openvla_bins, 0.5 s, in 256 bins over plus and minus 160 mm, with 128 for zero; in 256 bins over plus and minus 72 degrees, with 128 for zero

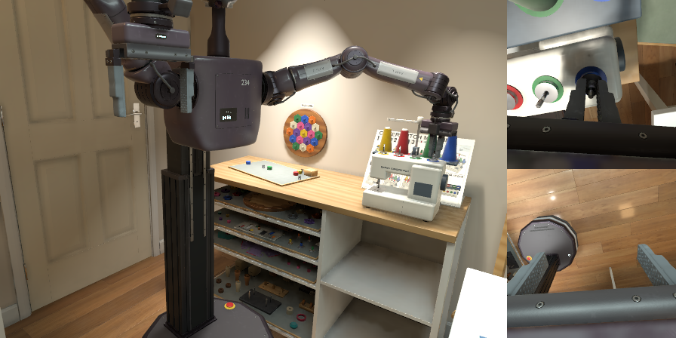R -159 -100 563, -3 97 25, -69 17 -71, 110. L 663 -55 1273, -3 97 26, 59 22 -77, 13. Base. Camera 1251, 3 -97 -25

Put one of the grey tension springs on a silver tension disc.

128 128 128 128 128 128 255 128 127 128 128 128 128 57 128 128 128
